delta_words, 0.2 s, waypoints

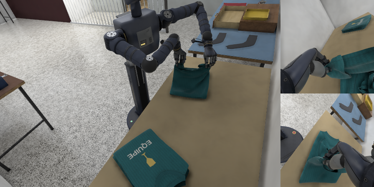R 175 755 1141, -10 94 -33, 58 33 75, 0, tips 15 38 125, 22 51 126, 5 53 126, -13 47 122, -28 49 109. L 372 755 1074, -10 94 -33, -4 32 94, 3, tips 15 -35 125, 21 -53 126, 2 -53 127, -13 -48 122, -28 -49 109. Base. Camera 942, -10 66 75, 99 15 0

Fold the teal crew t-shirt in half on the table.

R left 3 near 7 cw 1t506546473i496474486m500485492r500500500l500500500 L left 5 near 12 cw 2 close 3t507454474i497528486m504516491r500500500l500499500 B500500514
